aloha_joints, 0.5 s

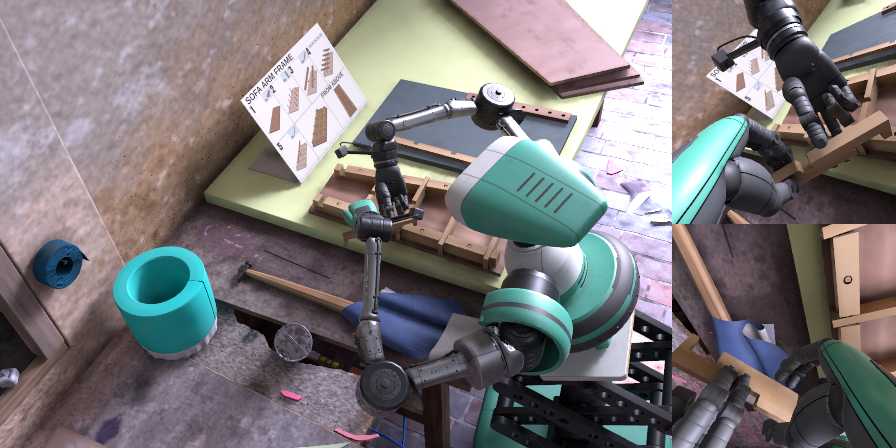R joints 130 53 -90 103 137 -85 115, 476 -56 198, -45 85 -27, 12 -24 -96, 42, tips 15 18 125, 24 75 126, 7 75 125, -10 41 65, -22 39 59. L joints 116 46 -68 119 86 -60 24, 516 -15 204, 12 -24 -96, -57 78 -26, 7, tips 15 -36 124, 24 -58 125, 6 -58 125, -10 -42 56, -22 -42 51. Torso joints 63. Base. Camera 39 1073 1445, 32 -62 -71, -93 -34 -12
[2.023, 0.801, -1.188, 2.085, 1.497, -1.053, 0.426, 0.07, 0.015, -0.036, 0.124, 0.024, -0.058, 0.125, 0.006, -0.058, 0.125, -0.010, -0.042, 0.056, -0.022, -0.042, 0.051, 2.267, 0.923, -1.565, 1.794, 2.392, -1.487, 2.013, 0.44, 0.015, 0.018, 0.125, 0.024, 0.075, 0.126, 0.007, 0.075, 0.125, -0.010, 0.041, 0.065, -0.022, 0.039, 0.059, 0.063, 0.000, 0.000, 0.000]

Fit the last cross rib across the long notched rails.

[2.023, 0.800, -1.188, 2.083, 1.497, -1.053, 0.427, 0.00, 0.016, -0.050, 0.119, 0.022, -0.050, 0.123, 0.006, -0.052, 0.122, -0.011, -0.042, 0.057, -0.022, -0.042, 0.050, 2.266, 0.924, -1.565, 1.793, 2.392, -1.488, 2.012, 0.45, 0.015, 0.017, 0.125, 0.024, 0.075, 0.126, 0.007, 0.075, 0.125, -0.010, 0.040, 0.066, -0.021, 0.039, 0.059, 0.063, -0.015, -0.001, -0.162]
